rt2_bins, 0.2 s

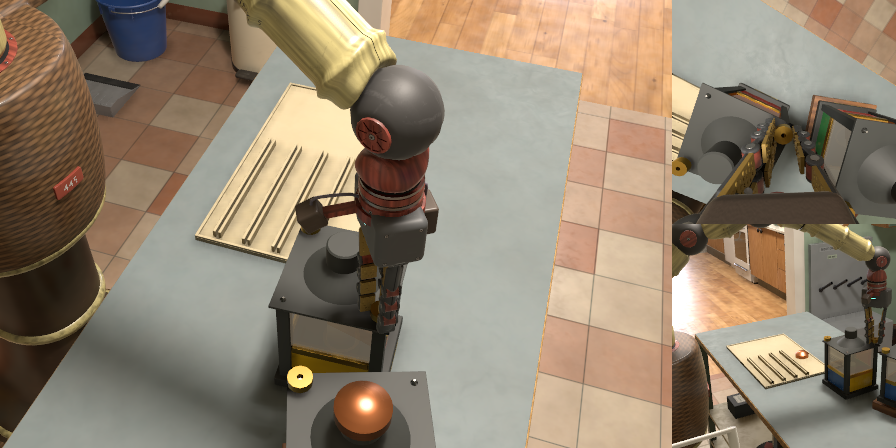R 793 -83 204, 2 0 -100, 66 -75 1, 23. Base. Camera 977 -569 881, -31 62 -72, 88 47 2

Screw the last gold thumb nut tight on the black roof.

0 128 127 128 128 128 128 255 128 128 128
